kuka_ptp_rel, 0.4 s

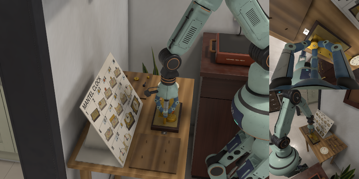R joints -10 22 121 -3 28 114, 391 74 886, 1 0 -100, -19 -98 0, 20, tips 0 -19 147, 14 12 147, -13 10 146. Torso joints 270. Base. Camera 597 1303 1816, -5 -83 -55, -100 6 0

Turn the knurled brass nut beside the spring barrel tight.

PTP_REL {A1 0.24, A2 -2.16, A3 -0.03, A4 0.32, A5 2.13, A6 -1.17}
GRIP(36.7)
SET_thumb({thumb_x 0.0, thumb_y -6.2, thumb_z 0.1})
SET_index({index_x 8.4, index_y 1.3, index_z 0.4})
SET_middle({middle_x -10.3, middle_y 5.5, middle_z 0.7})
